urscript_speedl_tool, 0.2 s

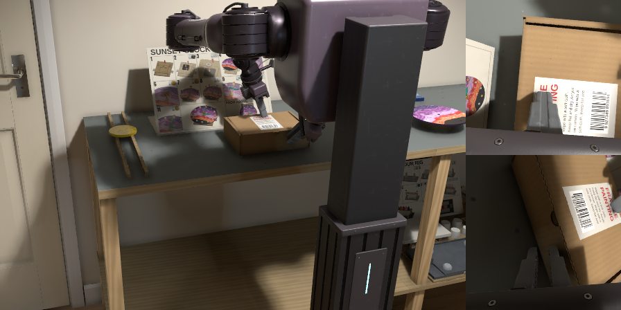R 193 642 1574, -48 75 46, -3 -54 84, 14. L 111 609 1709, 32 94 13, 31 2 -95, 0. Base. Camera 695, 1 41 91, 100 -2 0

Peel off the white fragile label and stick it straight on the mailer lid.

speedl(in_tool([-0.020, -0.002, 0.020, 0.05, 0.08, 0.06]), a=5) # right
rq_move(223) # right
speedl(in_tool([0.012, 0.057, 0.002, 0.01, 0.03, 0.00]), a=5) # left
rq_move(255) # left
set_base([0.000, 0.000, 0.00])
